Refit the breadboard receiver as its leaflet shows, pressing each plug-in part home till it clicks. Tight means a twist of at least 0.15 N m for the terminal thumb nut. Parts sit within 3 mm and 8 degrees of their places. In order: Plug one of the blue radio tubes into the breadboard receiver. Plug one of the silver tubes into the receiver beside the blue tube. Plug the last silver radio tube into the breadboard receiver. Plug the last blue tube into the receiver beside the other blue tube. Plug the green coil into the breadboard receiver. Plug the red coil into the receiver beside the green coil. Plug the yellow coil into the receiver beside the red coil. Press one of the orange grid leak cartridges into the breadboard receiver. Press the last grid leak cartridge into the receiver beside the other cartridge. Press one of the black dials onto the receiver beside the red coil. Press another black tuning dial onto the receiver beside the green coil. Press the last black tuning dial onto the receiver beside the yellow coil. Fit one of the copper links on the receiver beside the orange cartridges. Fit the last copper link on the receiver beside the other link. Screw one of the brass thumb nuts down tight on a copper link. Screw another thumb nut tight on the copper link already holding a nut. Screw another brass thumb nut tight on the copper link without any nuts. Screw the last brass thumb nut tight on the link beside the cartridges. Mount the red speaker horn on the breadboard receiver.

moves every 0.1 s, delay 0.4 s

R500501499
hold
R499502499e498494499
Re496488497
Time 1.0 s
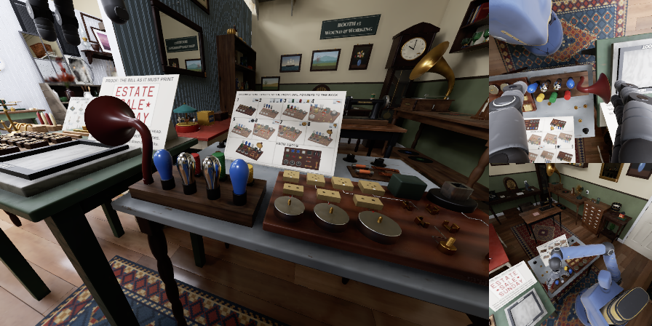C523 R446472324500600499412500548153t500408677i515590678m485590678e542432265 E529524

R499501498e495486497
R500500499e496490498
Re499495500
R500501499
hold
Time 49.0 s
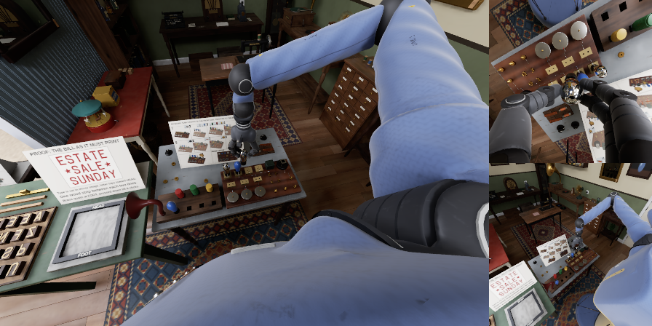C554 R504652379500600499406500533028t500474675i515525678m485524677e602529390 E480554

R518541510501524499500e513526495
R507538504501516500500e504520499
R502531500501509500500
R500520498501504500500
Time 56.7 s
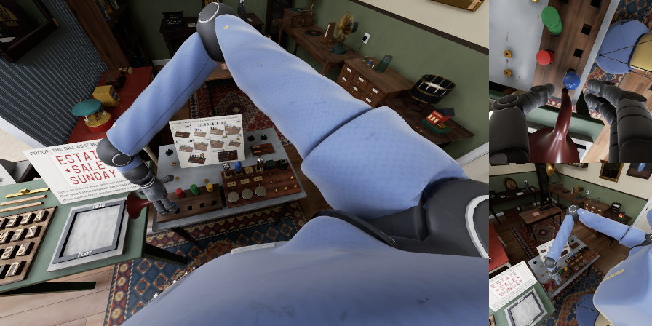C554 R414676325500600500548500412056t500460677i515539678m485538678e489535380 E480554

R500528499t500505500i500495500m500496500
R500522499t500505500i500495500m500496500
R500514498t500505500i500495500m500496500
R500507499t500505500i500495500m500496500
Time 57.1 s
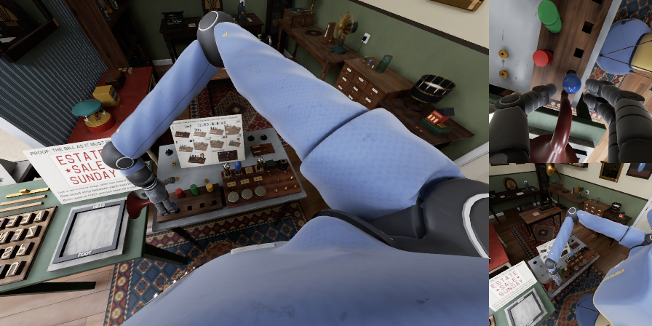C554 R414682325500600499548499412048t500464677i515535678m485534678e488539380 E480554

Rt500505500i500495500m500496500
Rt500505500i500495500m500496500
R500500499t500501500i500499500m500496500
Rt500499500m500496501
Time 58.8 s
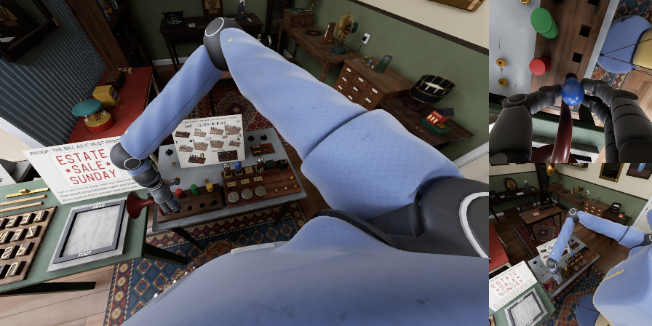C554 R419683327500600500540500408028t500475676i515527678m485525678e493542383 E480554

R544478520500538499500e556485512
R542480520500538499500e557487510
R543482520499537499500e556490506
R542483521499537499500e557489504
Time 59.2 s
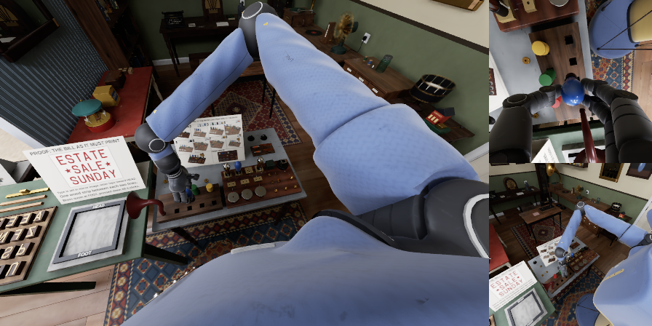C554 R440672336499600500491500400028t500476676i515527678m485524677e517536392 E480554

R541484522500538499500
R540485522500538499500
R540485523500538499500
R539487525500538499500e557492495
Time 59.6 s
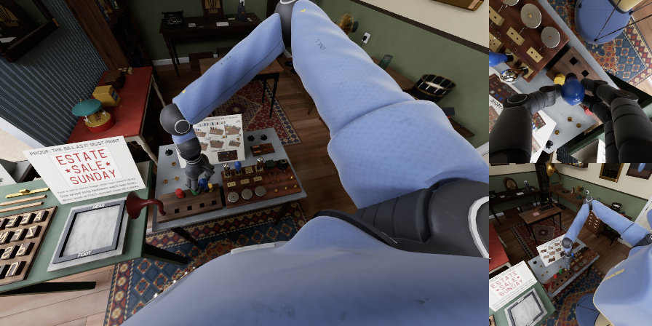C554 R458663345499600500440500420027t500476676i515527678m485524677e541531397 E480554

R540489527500538499500e557492492
R539492529500537499500e556496490
R539495531500537499500e558500489
R539500534500537500500e556504487
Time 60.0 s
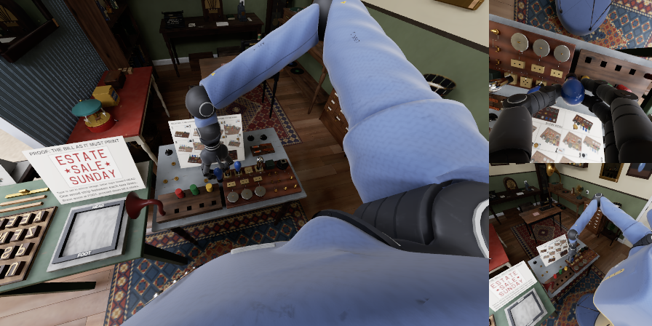C554 R475655355499600500406499465027t500476676i515527678m485524677e565528397 E480554

R538508536500537500500e550509486
R533523537500538499500e541518489
R527535534501537499500e528525493
R517544524501532499500e514529498
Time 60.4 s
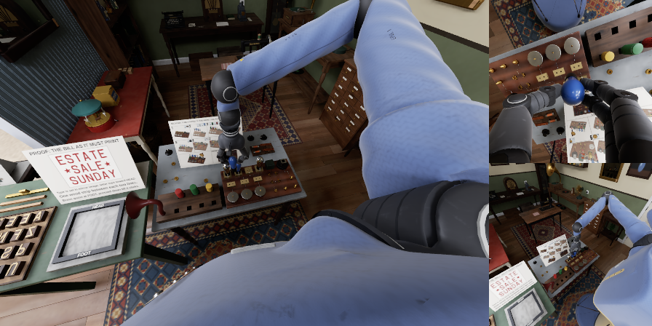C554 R492652368500600500402500520027t500476676i515527678m485524677e589526394 E480554

R509547514501526499500e505530501
R504544505501518500500e500528501
R501535500502511500500
R500523498501505500500
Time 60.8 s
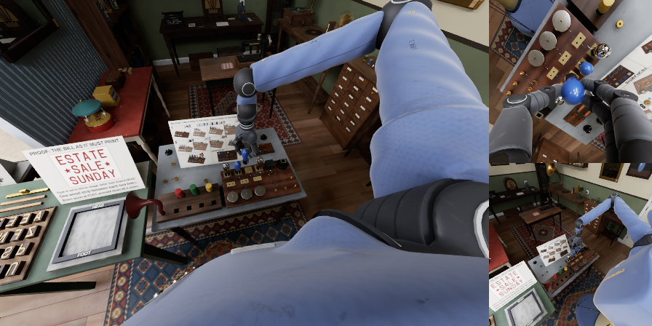C554 R506660384500600499427501569027t500476676i515527678m485524677e605533390 E480554

R498512498
R499507498t500530487i500473491m500476491
R499504499t500524490i500478493m500481493
Rt500522491i500479493m500482493
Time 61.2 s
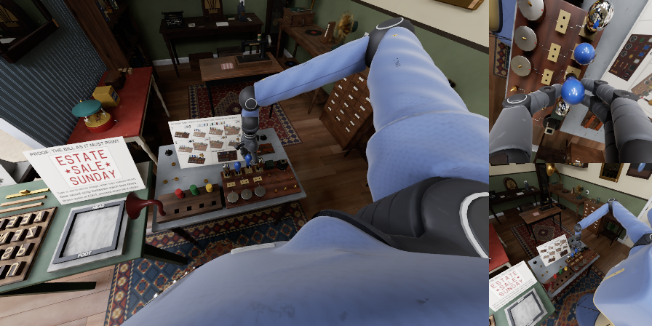C554 R509678388501600499450501587027t500476676i515527678m485524677e605545390 E480554

hold
hold
R500502498502500501500
R500504498504500502500
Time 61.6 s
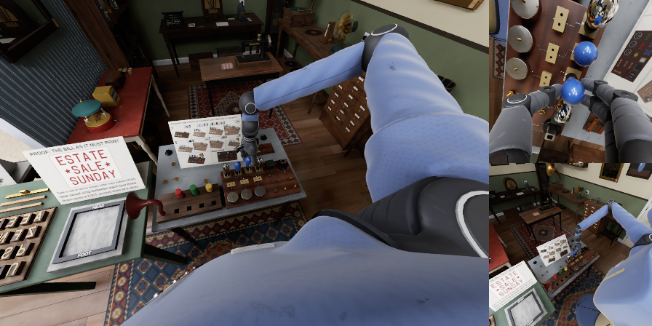C554 R509682388500600499452501587028t500476676i515527678m485524677e605547390 E480554

R500505498504500502500
R499506498503500501500
R499506498
R499506499
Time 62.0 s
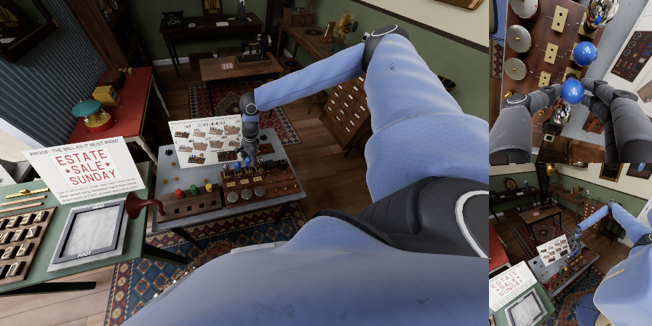C554 R509683388499600501451499587028t500475676i515527678m485524677e605548390 E480554

R500506499
R500506499
R500506499
R499506499
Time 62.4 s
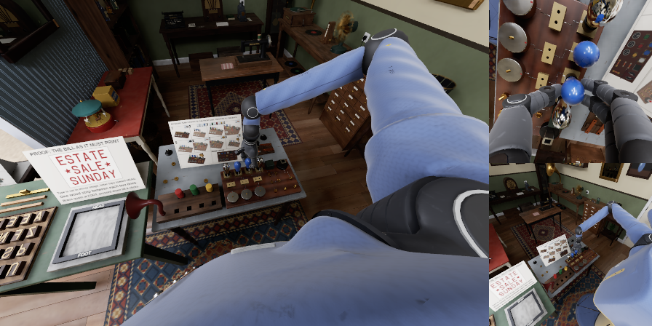C554 R509685388498600504452495587028t500475676i515527678m485524677e606550390 E480554

R499506499
R499506498t500524491i500478493m500481493e498500500
R499508498t500527489i500475491m500478492
R500510499t500530487i500473490m500476491
